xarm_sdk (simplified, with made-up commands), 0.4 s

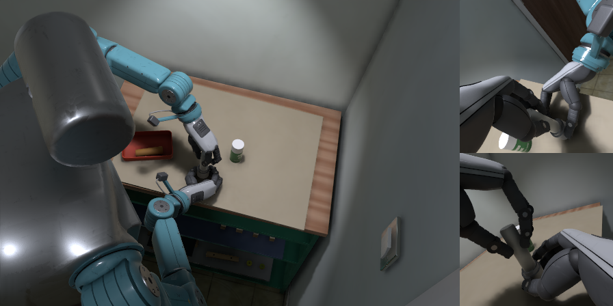R 445 130 29, 47 78 -41, 86 -51 0, 27, tips 14 26 124, 22 67 125, 3 69 125. L 442 131 92, 6 -2 -100, -34 94 -4, 12, tips 16 -33 124, 24 -57 125, 5 -62 126. Base. Camera 56 -473 1201, 34 44 -83, 87 -49 10
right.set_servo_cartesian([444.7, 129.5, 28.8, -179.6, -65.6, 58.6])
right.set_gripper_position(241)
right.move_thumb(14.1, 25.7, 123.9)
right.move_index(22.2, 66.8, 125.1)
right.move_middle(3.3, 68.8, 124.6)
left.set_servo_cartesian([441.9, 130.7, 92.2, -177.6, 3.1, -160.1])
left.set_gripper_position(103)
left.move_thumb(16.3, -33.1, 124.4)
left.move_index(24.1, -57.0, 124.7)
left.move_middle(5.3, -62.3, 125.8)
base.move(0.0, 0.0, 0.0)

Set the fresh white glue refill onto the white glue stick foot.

right.set_servo_cartesian([444.7, 129.7, 28.4, -179.8, -65.6, 58.9])
right.set_gripper_position(107)
right.move_thumb(16.1, 57.7, 111.9)
right.move_index(20.6, 46.3, 117.9)
right.move_middle(3.8, 57.6, 120.7)
left.set_servo_cartesian([441.9, 130.7, 86.2, -177.7, 3.0, -160.1])
left.set_gripper_position(0)
left.move_thumb(16.3, -64.1, 110.3)
left.move_index(21.1, -44.0, 118.7)
left.move_middle(5.3, -43.3, 115.8)
base.move(-0.1, 0.1, 0.0)
